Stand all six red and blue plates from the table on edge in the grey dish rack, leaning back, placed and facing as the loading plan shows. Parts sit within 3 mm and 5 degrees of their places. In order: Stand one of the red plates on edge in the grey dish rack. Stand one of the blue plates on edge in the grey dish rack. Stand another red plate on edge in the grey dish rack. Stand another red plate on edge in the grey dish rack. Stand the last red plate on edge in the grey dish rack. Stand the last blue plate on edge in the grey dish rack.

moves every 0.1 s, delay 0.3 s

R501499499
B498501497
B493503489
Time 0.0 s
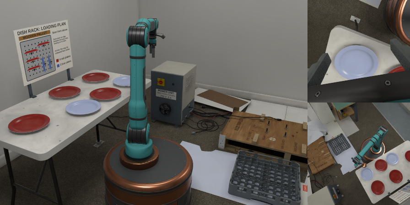C526 R497656787500600500515500401110

R501499499 B486506477
B478510465
B471513455
B466516445
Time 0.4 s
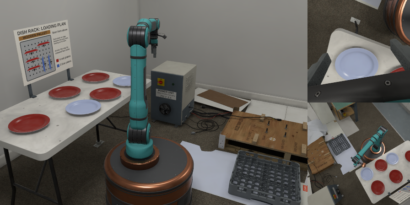C526 R505656786501600500511500401110

B462519437
B458521430
B454523425
B452524422
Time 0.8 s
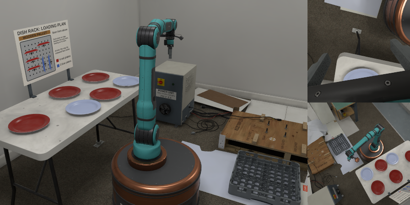C526 R542656777500600500496500400110

B451524421
B452524421
B454523423
B456522427
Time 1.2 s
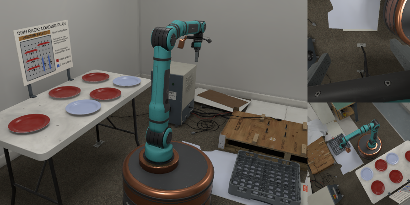C526 R586656758500600500476500403110

B459520433
B463518440
B469515449
B475512459
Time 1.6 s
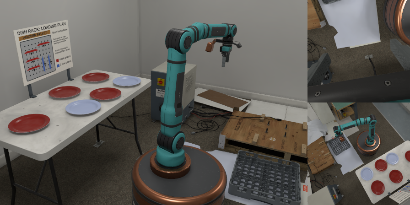C526 R629656726500600500455500411110

B481508470
B488505482
B495502493
hold
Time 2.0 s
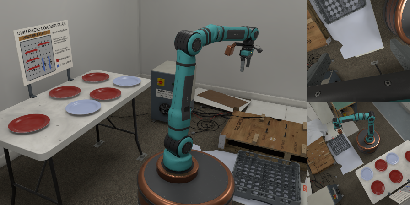C526 R654656700500600500442500419110

hold
hold
hold
R488502501499501502460
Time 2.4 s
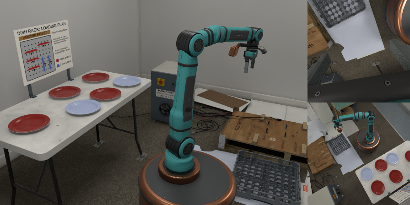C526 R656656697500600500441500419110

R475505503499502504460
R459508506498504507460
R447510508497505509463
R438512509496507511500
R431514510496507512500
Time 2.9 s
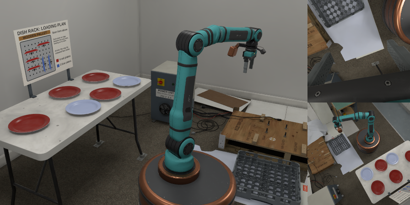C526 R653657698499600499440498420089

R427515510495508512500
R426515510495508513500
R425515511495508513500
R425515511495507514500
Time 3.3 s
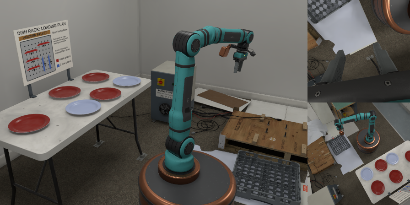C526 R635660701488599496436489424052

R425514511495507513500
R424514511495507513500
R424514511495508514500
R424513512495508514500
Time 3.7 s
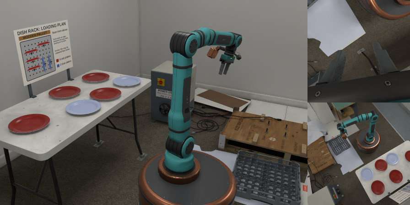C526 R612666705475596492432476431052

R425513512495508514500
R425512512495508514500
R425512511495508514500
R425512511495508514500
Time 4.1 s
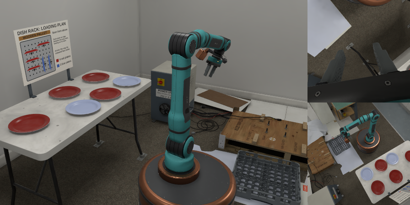C526 R588671709461591489431463438052

R425513511494508514500
R425513511494508514500
R425513510494507513500
R425513510494507513500
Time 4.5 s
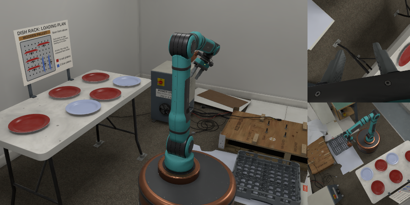C526 R561676714446583487432448448052

R425513509494508513500
R426513509493508513500
R426513509493508513500
R426513510493508513500
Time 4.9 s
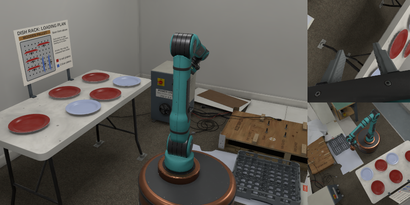C526 R538680717435574486436436457052

R426512511493508513500
R426511511493509513500
R426510512493509513500
R426508513493508513500
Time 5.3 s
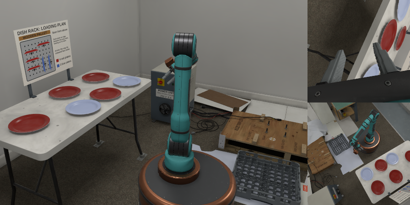C526 R517684720425565486442426466052

R426508513493508512500
R426508514492508512500
R426508513492508511500
R427510512492508511500
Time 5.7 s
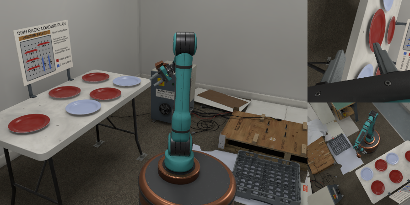C526 R494688724416554488450417477052

R432512510493507509500
R438514507494506508500
R449515505495505506500
R460515502
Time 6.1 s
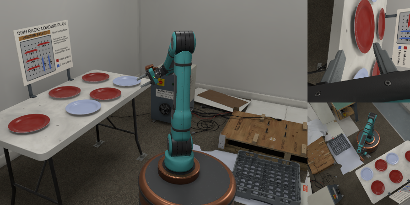C526 R470691729410542491459410489052

R473512501498502503500
R483509500
R491505500500501501500
R496502499
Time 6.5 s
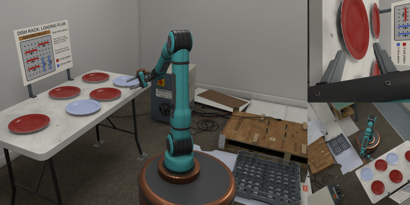C526 R453696731407535493465407496052

hold
hold
hold
hold
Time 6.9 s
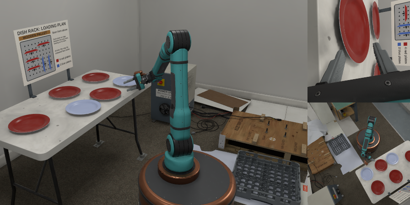C526 R448699731406534494466406498052

hold
R500498499
R501497498
hold
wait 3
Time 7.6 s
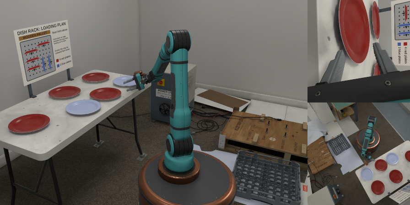C526 R449698731406534494466406498052

R491511499
R482522498
R476525498
R475520497
R473510497
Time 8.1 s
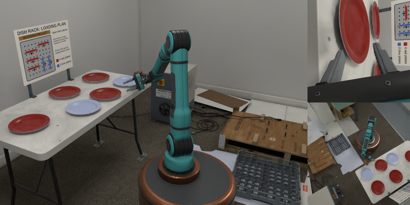C526 R447700731406534494466406497052

R472505496
R477501498
R484499498
hold
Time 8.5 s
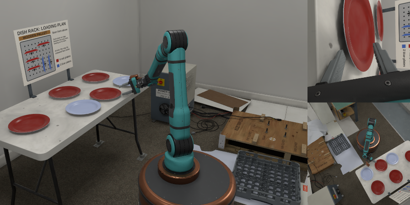C526 R438706730406534494466406498052

hold
hold
R500499499500500500460
R500499499500500500460
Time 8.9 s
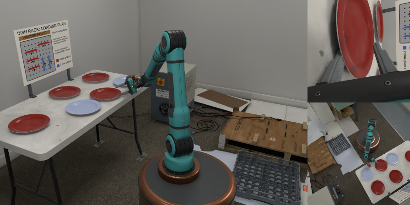C526 R434706730406534494466406498052

R500499499500500500461
hold
hold
hold
